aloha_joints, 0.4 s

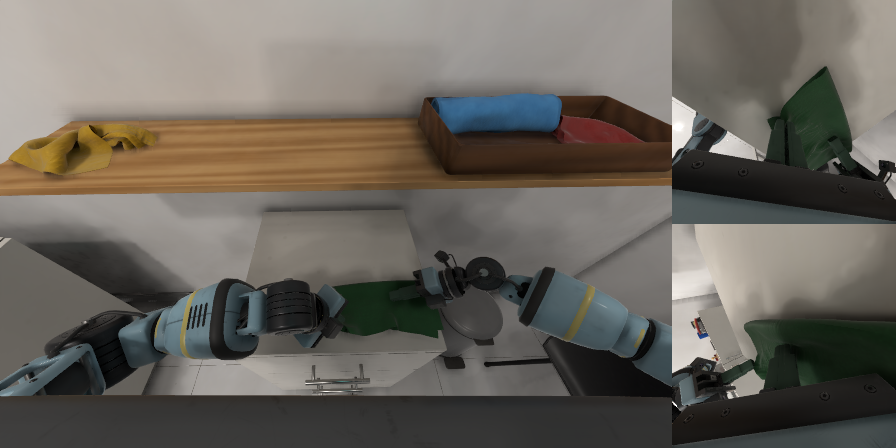R joints 63 55 -68 102 -71 42 18, 429 -151 766, 4 80 -60, 0 -60 -80, 0. L joints 66 26 -75 122 37 -80 130, 364 -4 783, 21 -37 -90, 67 -62 41, 2. Torso joints 419. Base. Head 0 49. Camera 185 0 1324, 66 0 -75, 0 -100 0
[1.152, 0.460, -1.309, 2.130, 0.649, -1.395, 2.263, 0.02, 1.104, 0.961, -1.191, 1.781, -1.242, 0.736, 0.306, 0.00, 0.419, 0.000, 0.000, 0.000, 0.002, 0.851]

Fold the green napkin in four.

[1.155, 0.462, -1.305, 2.134, 0.653, -1.398, 2.263, 0.15, 1.104, 0.961, -1.194, 1.778, -1.250, 0.734, 0.309, 0.00, 0.419, 0.000, 0.000, 0.000, 0.002, 0.849]
